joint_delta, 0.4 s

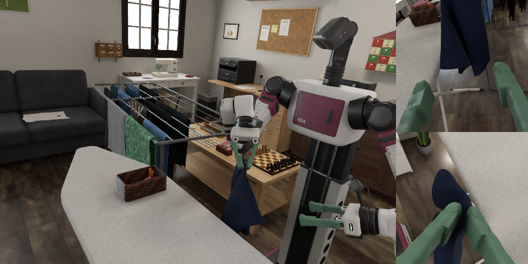R joints 40 2 110 -147 110 -19, 475 -5 1039, 40 51 -76, 79 -62 1, 4. L joints 12 41 81 -71 80 -83, 436 213 982, 23 -91 -34, -97 -24 -2, 71. Torso joints 772. Camera 1082 482 1413, -60 -72 -34, -78 61 8

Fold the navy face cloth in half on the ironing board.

R500500502501501500501 L629353353337527411495
